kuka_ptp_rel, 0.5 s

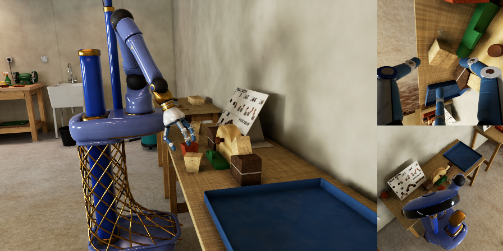R joints 108 34 36 128 -28 3 -31, 229 -415 117, 35 -28 -89, 85 -30 43, 87, tips 0 -52 146, 44 26 146, -45 26 147. Torso joints 584. Base. Camera 56 -1462 453, 17 95 -24, 98 -19 -3

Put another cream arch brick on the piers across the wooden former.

PTP_REL {A1 -14.90, A2 7.37, A3 -13.65, A4 -3.24, A5 1.37, A6 -8.62, A7 1.58}
GRIP(73.7)
SET_thumb({thumb_x 0.0, thumb_y 9.1, thumb_z 0.0})
SET_index({index_x -8.3, index_y -4.1, index_z 0.0})
SET_middle({middle_x 7.3, middle_y -4.1, middle_z 0.0})
SET_base({forward -0.1, left -0.3, turn_left -0.01})
